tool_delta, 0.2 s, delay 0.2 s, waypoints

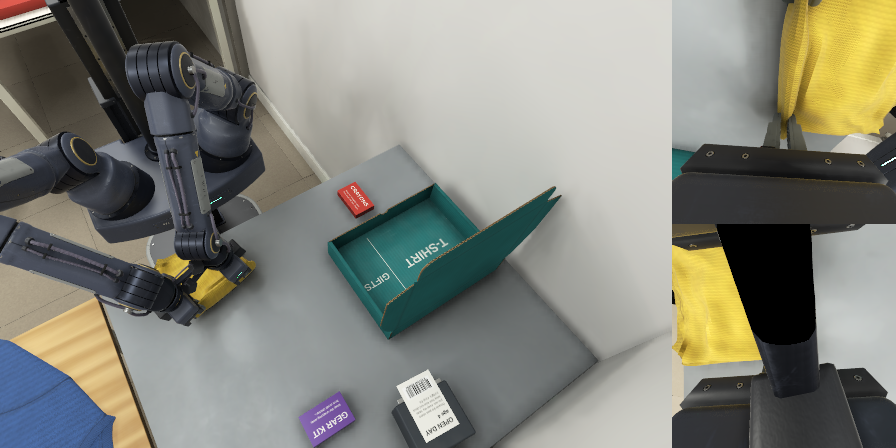R -317 945 338, 18 97 18, 71 0 -70, 7. L -225 945 432, 18 97 18, -72 0 69, 8. Base. Camera 985, 0 86 51, 100 0 0

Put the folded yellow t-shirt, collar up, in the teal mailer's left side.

R508497472501500500498 L492504472500500500498 B500500500
